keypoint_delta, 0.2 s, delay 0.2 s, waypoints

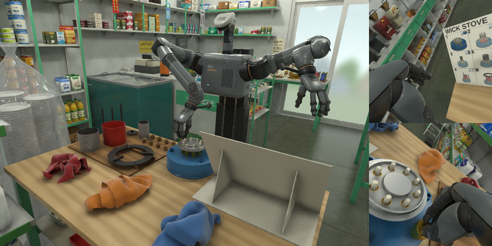R 6 456 1109, 0 100 1, -71 0 -70, 4, tips 17 37 124, 24 57 125, 6 57 125, -13 40 67. L 489 247 901, 0 100 0, -18 0 98, 96, tips 17 13 122, 29 -106 123, 6 -107 125, -18 -107 121. Camera 579, 1 33 94, 100 -2 0

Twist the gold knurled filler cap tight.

R499500502493500508509500488t500500500i500500500m500500500r500500500 L500500500502500500499500500
